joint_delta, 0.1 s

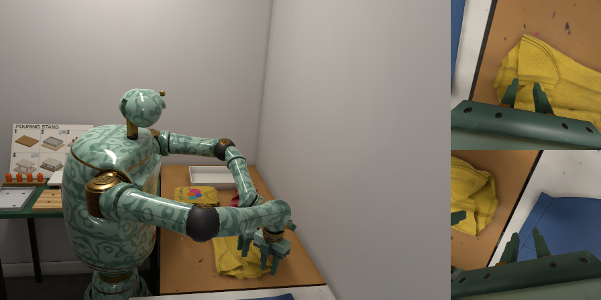R joints 103 26 -106 76 -111 92 -33, 574 -161 124, 0 0 -100, 81 -59 0, 29. L joints 101 4 -112 77 125 -86 119, 490 -8 75, -6 3 -100, -40 92 5, 31. Torso joints 301. Base. Camera 441 -1140 878, -3 94 -34, 100 6 7

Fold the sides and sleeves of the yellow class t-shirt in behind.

R506493496481509503435500 L495477493455515491521502 B500500500
